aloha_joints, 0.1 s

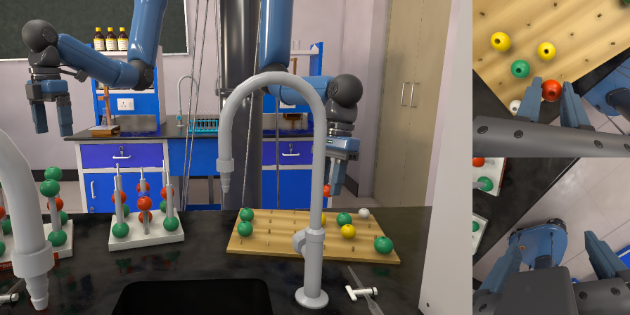R joints 5 11 103 0 -113 1, 487 -250 1002, 0 0 -100, -10 -99 0, 94. L joints 48 -12 104 10 -89 104, 304 406 877, 17 -8 -98, -46 -89 -1, 29. Torso joints 820. Base. Camera 1067 521 1135, -88 -40 -24, -41 91 -1
[0.841, -0.209, 1.820, 0.179, -1.558, 1.822, 0.30, 0.086, 0.184, 1.794, 0.001, -1.979, 0.017, 1.00, 0.820, 0.000, 0.000, 0.000]

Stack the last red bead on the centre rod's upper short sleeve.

[0.689, -0.231, 1.906, 0.180, -1.601, 1.959, 0.25, 0.085, 0.184, 1.794, 0.001, -1.979, 0.017, 1.00, 0.820, 0.000, 0.000, 0.000]
